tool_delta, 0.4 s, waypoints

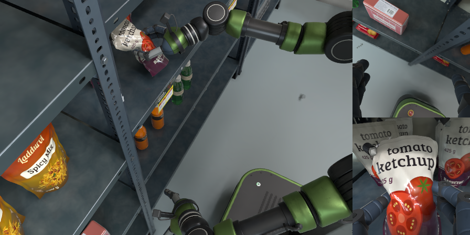R -109 630 678, -90 36 24, 25 -2 97, 44, tips 0 -31 145, 12 30 146, -12 29 147. L -36 860 222, -47 86 19, 15 -13 98, 126, tips 0 75 145, 12 -74 147, -12 -74 147. Camera 1665, 0 84 55, 100 0 0

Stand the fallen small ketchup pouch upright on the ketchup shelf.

R510536497495538502483t500512498i500491499m500490498 L500500500500500500500
